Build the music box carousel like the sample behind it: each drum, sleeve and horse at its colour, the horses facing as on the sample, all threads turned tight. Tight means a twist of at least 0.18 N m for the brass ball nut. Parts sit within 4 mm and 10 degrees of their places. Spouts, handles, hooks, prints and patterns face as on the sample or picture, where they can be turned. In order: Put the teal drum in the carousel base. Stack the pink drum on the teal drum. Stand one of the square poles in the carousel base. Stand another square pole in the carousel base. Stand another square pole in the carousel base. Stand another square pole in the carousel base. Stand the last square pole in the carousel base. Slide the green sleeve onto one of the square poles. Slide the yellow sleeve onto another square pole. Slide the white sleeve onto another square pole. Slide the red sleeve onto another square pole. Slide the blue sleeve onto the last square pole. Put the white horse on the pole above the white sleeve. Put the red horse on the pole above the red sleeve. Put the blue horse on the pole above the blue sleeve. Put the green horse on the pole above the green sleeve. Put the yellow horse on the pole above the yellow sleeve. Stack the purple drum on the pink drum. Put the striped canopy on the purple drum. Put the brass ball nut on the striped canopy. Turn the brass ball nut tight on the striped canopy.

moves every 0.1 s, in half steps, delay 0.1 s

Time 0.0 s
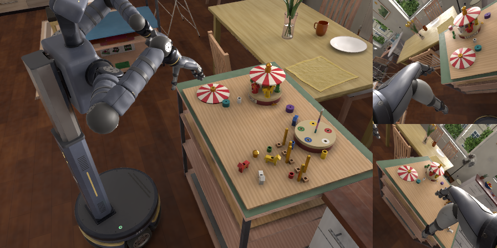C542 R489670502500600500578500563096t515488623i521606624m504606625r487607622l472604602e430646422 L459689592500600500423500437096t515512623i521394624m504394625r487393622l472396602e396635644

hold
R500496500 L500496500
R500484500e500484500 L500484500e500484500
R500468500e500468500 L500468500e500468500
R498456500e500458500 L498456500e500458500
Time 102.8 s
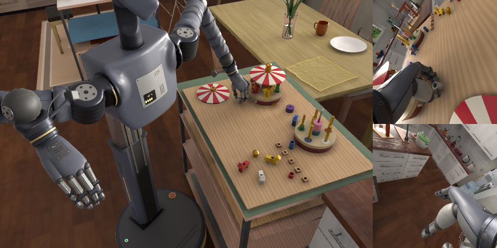C542 R432643359500600500577500436096t515488623i521606624m504606625r487607622l472604602e342618403 L556750575509599507438500578019t515470625i523434625m506437625r490460566l478461559e503632599

Lt499500500m501500500
Li500504500
Lt500500499i500504500
L501490496500498500500t500497499i500499500m500501499
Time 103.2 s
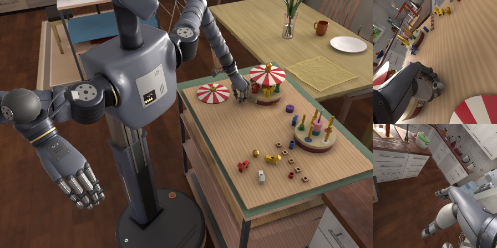C542 R432643359500600500577500436096t515488623i521606624m504606625r487607622l472604602e342618403 L556750575509599507438500578017t515470625i524438625m507438626r490460566l478461559e503632599

L503476488500492500500t501492498i500500499m499503499
L508464467500484500500t501488497i499502499m499505498r500500497l501499498
L515456440500480500500t501491498i499504499
L522452421500480500500r500500497l501500497
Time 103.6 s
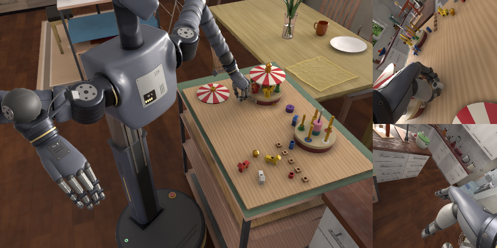C542 R432643359500600500577500436096t515488623i521606624m504606625r487607622l472604602e342618403 L557744570508599507432500573014t515467624i523438625m506438625r490460564l479460558e500628599

L528454414500482500500t500493498r500500497l500500498
L532458411500484500500l500500498
L537460410500486500500r500500497l500500498
L543462412498486500500
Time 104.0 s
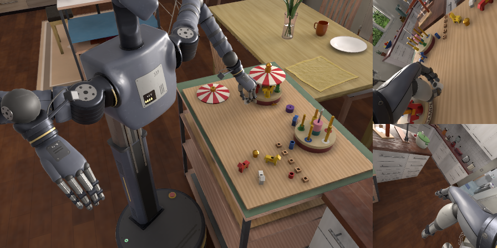C542 R432643359500600500577500436096t515488623i521606624m504606625r487607622l472604602e342618403 L564735551507599509422500563014t515467624i523438625m506439625r490460561l479460555e501631599

L546464413498488500500r500499497l500499498
L550464416500488500500
L554464417500488500500
L557466419500488500500r500499498l500499498
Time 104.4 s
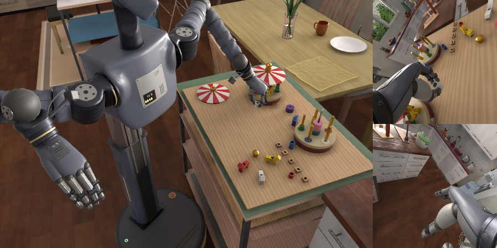C542 R432643359500600500577500436096t515488623i521606624m504606625r487607622l472604602e342618403 L572727534506599509417500556014t515467624i523438625m506439625r490459558l478459553e510636598

L563468423500488500500
L568468426500486498500
L571470429500486498500
L574472434500488500500
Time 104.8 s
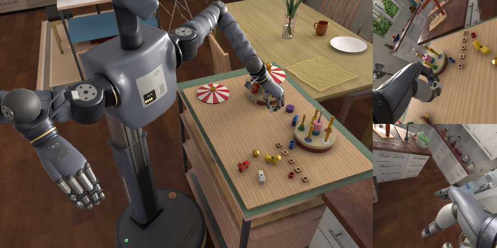C542 R432643359500600500577500436096t515488623i521606624m504606625r487607622l472604602e342618403 L588719515505599509412500547014t515467624i523438625m506439625r490458556l478458551e534640588

L578474437500488500500
L583476440500488500500
L586478445500486498500
L589480450500486498500t499492498i500504499r499499500
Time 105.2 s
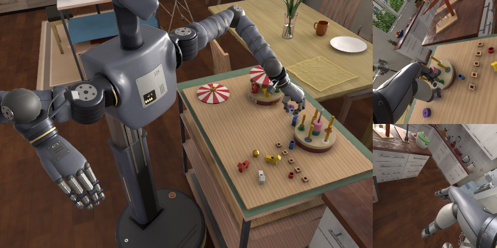C542 R432643359500600500577500436096t515488623i521606624m504606625r487607622l472604602e342618403 L603715503504599510408500539014t515467624i523438625m506439625r490458556l478458551e546640578

L592484453500486500500t499491497i500505498m500505498e559494428
L595490458500484500500t499490497m500506498e554494425
L594496462500482498500t500489497r500499499e548496421
L584510469500480498500t501489497e539502425
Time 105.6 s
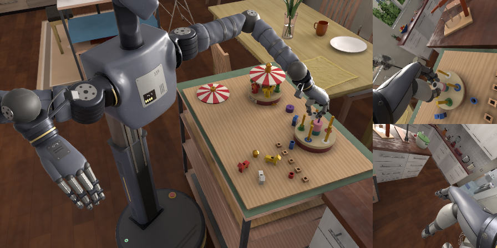C542 R432643359500600500577500436096t515488623i521606624m504606625r487607622l472604602e342618403 L624711492502599510404499529013t514467624i524439624m506439625r490457556l478458551e559639561

L569518478500480498500e531506432
L542524488500482498500i499505499
L519524497500488498500
L506514501t501491498i499504499
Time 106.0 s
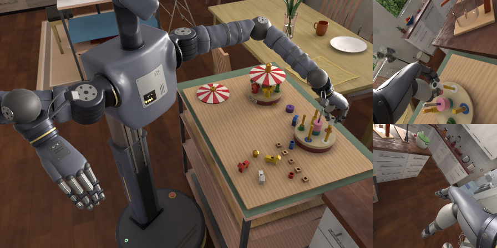C542 R432643359500600500577500436096t515488623i521606624m504606625r487607622l472604602e342618403 L639715487501599511401500513013t514467624i524439625m506439625r490457556l478458551e567641546

L500504502t501493498i499503499m500505498
hold
hold
L500500500498498500500m500504498
